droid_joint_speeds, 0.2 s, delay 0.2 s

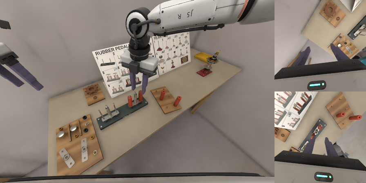R joints 119 10 -113 88 -60 76 -83, 449 -13 177, 0 0 -100, -49 -87 0, 42. L joints -35 114 41 91 110 -94 3, 433 453 228, 0 0 -100, -22 -97 0, 92. Torso joints 380. Base. Head -1 48. Camera 148 -1 497, 67 -1 -75, -2 -100 0

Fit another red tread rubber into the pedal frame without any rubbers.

[-0.04, 0.48, -0.31, 0.04, -0.17, -0.09, 0.03, 0.67, 0.00, 0.01, 0.00, 0.00, 0.00, 0.00, 0.00, 0.28, 0.001, 0.000, 0.000, 0.00, 0.00, 0.00]
